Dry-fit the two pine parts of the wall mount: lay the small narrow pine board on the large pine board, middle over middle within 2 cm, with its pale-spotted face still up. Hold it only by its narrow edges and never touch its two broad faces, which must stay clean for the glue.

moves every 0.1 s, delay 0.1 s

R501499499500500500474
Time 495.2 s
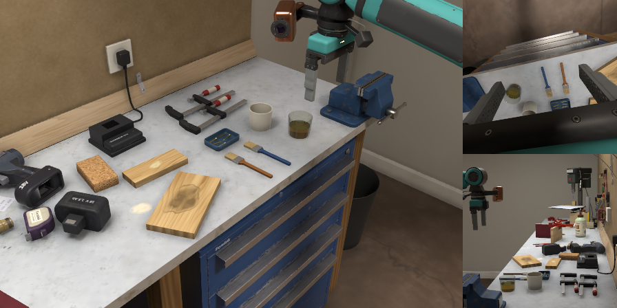C534 R555618493500600500430500428110

R496499499500503500500
R489500499499508500500
R475503498498515500500
R459506498497520500500
R447509498497523500500
R440510498496525500500
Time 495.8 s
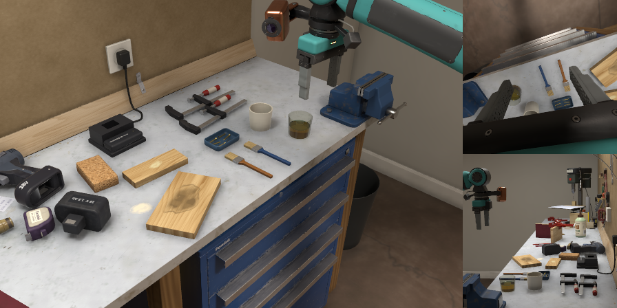C534 R549619492500600498422499437084

R438512497496525500500
R438513497496525501500
R438514497497525501500
R438515497497525500500
R438517497497525500500
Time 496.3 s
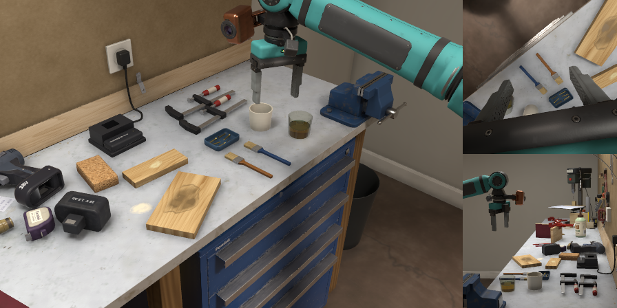C534 R523624492498600493405496469084

R438518497496525500500
R439520498496525501500
R440521498496525501500
R441523498496525501500
R441524498496525500500
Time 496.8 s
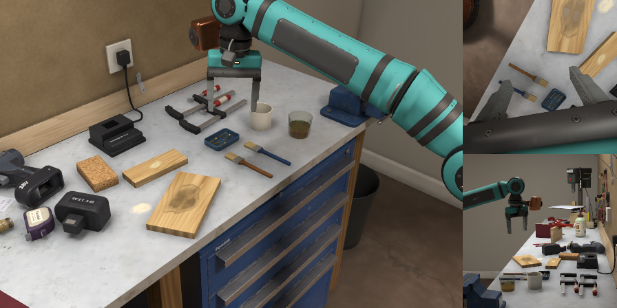C534 R501631492496599490400495499084

R442526498496525500500
R443528498496525500500
R445532499497525500500
R447534498497525500500
R451535498497525501500
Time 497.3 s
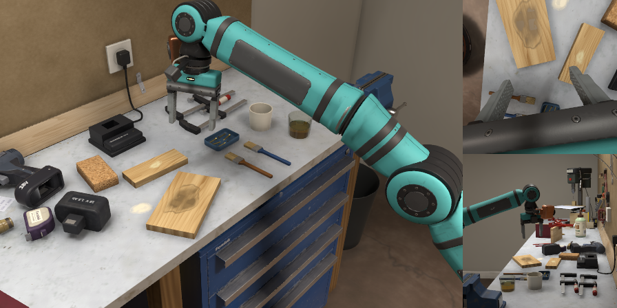C534 R477643492491599487406496535084

R458535499496525501500
R467532499496525501500
R475528499496525500500
R482522499496524500500
R488515499497521500500
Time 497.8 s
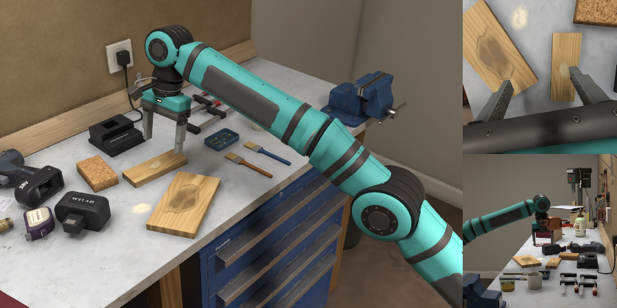C534 R462655492487598487421498562084

R494509500498515501500
R498504500499509501500
hold
hold
hold
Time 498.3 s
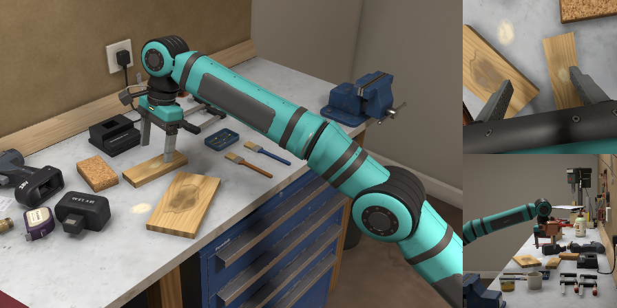C534 R459659492484598487435500576084

hold
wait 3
R504497499
hold
hold
hold
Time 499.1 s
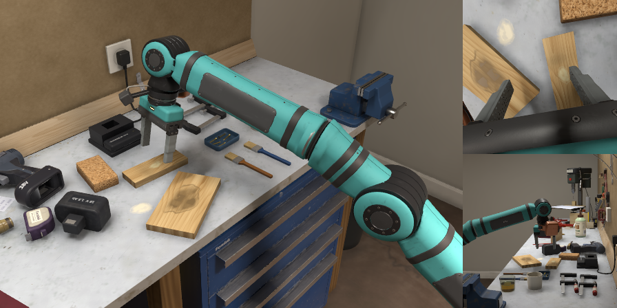C534 R459659492484598487435500576084

R502498500
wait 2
R500503506
R498508513
R495518523
R493527528
R493533527
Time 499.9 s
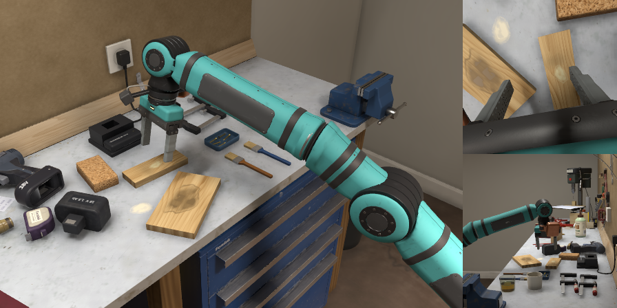C534 R458661495484598487435500576084

R495536522500499500500
R498534515
R500530509
R501522504
R501515502500500500500
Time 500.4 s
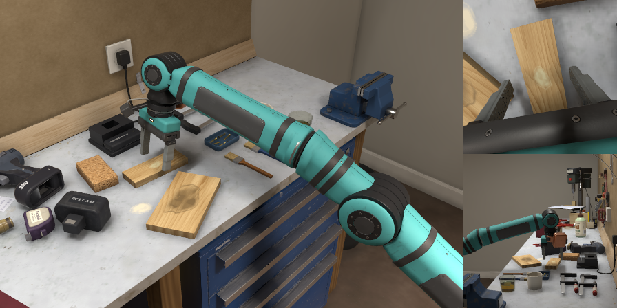C534 R456675504484598486435500576084

R501508501
hold
hold
R502499499500500500462
hold
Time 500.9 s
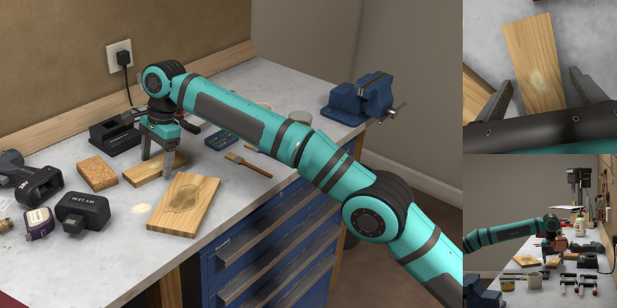C534 R456678504484598486435500576084

hold
hold
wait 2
R502494499
R504488498
R508478491500496500500
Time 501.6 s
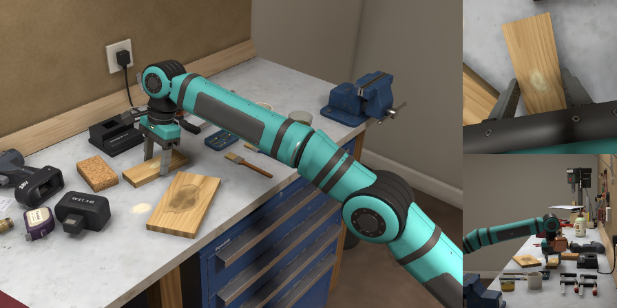C534 R456678504484598486435500576059

R513470482500491500500
R520468470500486500500
R527471461500483500500
R532480454500481500500
R534487451500481501500
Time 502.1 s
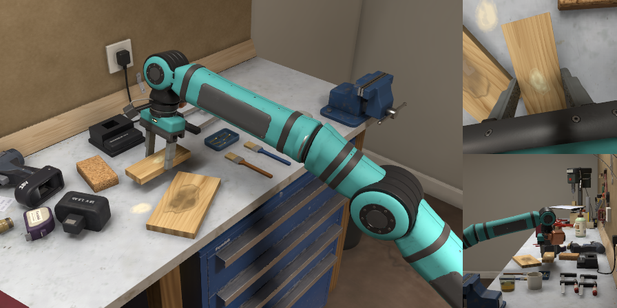C534 R461668495487598484425501566059

R534495449500480501500
R534501449500480500500
R532505454500480500500
R528507460500480500500
R521507470500482500500
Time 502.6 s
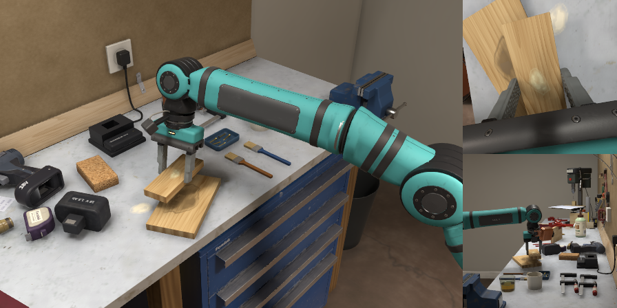C534 R472667478490598482411500546059

R515506479500485500500
R509503489500490500500
hold
hold
hold
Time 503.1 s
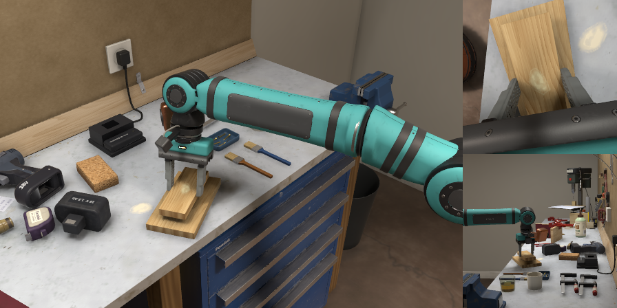C534 R477670469494598480404500529059

hold
R501502500
R501505500
R501508500
R501509500
R501507500
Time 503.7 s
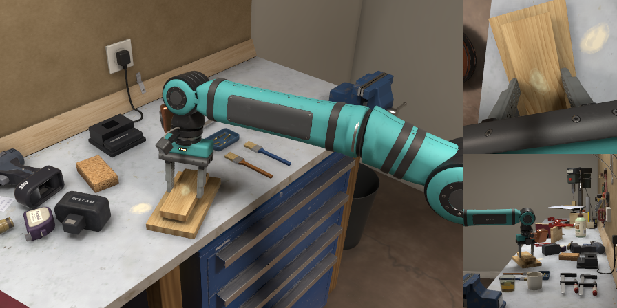C534 R477672469494598480404500528059

R501504500
hold
R501500500
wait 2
R501500500500500500527
hold
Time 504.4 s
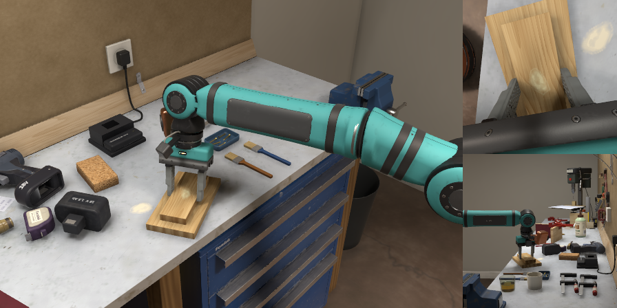C534 R477674469494598480404500528059

hold
R502499500
R502495500
R502489500
R503476499
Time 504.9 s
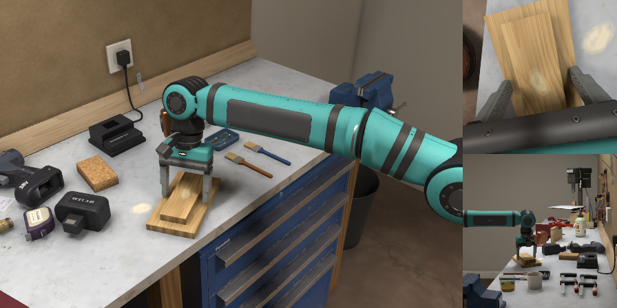C534 R477673469494598480404500528086

R506461498
R510447496
R515439494
R517442493
R515453493
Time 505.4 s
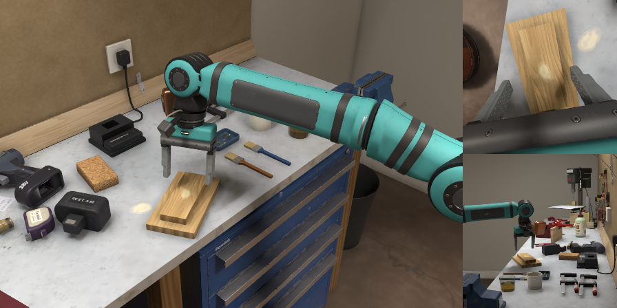C534 R480656468494598480404500528086

R511467495
hold
hold
hold
hold
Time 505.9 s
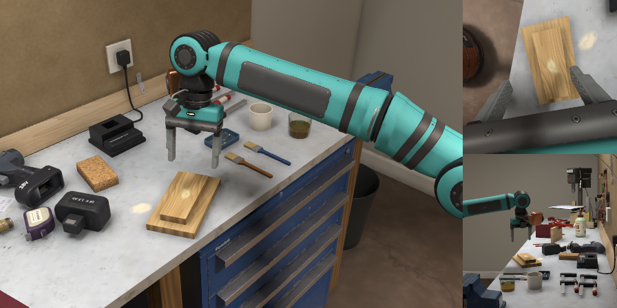C534 R482648466494598480404500528086

hold
hold
hold
hold
hold
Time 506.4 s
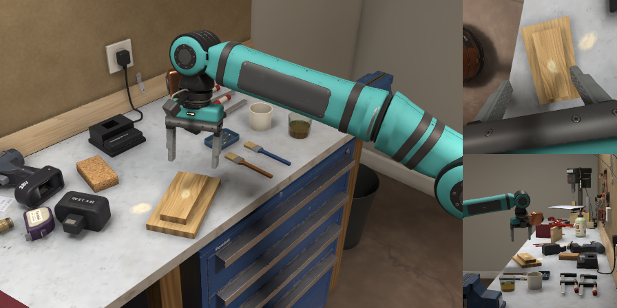C534 R482648466494598480404500528086

hold
hold
hold
hold
hold
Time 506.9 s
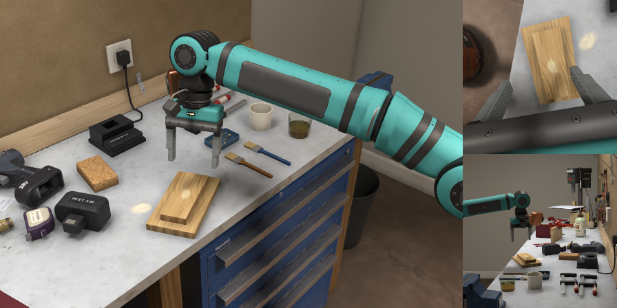C534 R482648466494598480404500528086

done
